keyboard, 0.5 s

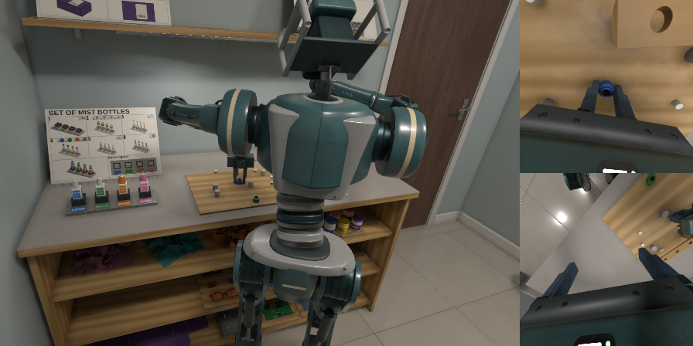R 229 407 1162, 0 100 0, -99 0 17, 110. L -39 641 1204, 1 100 -1, 99 0 10, 28. Base. Camera 663, 3 44 90, 100 -8 0

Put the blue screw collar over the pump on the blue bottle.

L> a2 r20 q5 x28
